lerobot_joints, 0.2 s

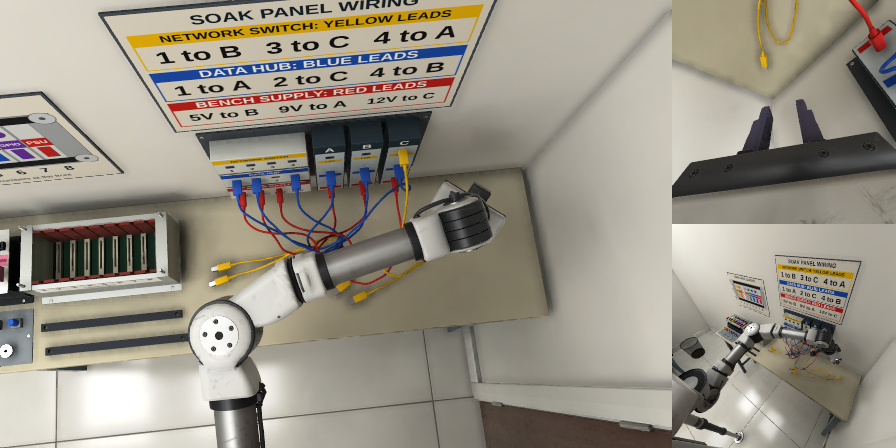R joints 0 102 84 86 97 75 140, 718 -465 192, 32 -34 -88, 74 68 1, 33. Torso joints 602. Base. Camera 491 -165 1189, 24 -6 -97, -25 -97 0
{"j1.pos": -0.1, "j2.pos": 101.9, "j3.pos": 84.0, "j4.pos": 85.6, "j5.pos": 96.7, "j6.pos": 75.4, "j7.pos": 139.5, "grip.pos": 30, "t1.pos": 601.9, "forward.pos": 0.0, "left.pos": 0.0, "turn_left.pos": 0.0}

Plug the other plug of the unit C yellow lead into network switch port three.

{"j1.pos": 1.0, "j2.pos": 96.0, "j3.pos": 86.5, "j4.pos": 85.7, "j5.pos": 99.9, "j6.pos": 70.3, "j7.pos": 145.0, "grip.pos": 30, "t1.pos": 602.9, "forward.pos": 0.0, "left.pos": 0.0, "turn_left.pos": 0.0}
